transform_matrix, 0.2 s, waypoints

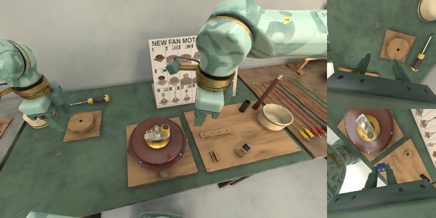R 387 -68 201, 0 0 -100, 99 -13 1, 23. L 384 355 140, 0 0 -100, 95 30 0, 60. Base. Head 6 50. Camera 163 8 494, 64 6 -77, 10 -100 0
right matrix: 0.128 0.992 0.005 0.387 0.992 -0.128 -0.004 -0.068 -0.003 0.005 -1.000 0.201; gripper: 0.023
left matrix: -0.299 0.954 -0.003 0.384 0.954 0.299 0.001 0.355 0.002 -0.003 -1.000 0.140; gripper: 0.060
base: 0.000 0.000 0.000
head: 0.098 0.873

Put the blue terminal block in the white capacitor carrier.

right matrix: -0.013 1.000 0.005 0.381 1.000 0.013 0.000 -0.015 0.000 0.005 -1.000 0.199; gripper: 0.000
left matrix: -0.299 0.954 -0.003 0.384 0.954 0.299 0.000 0.355 0.001 -0.003 -1.000 0.140
head: 0.100 0.874
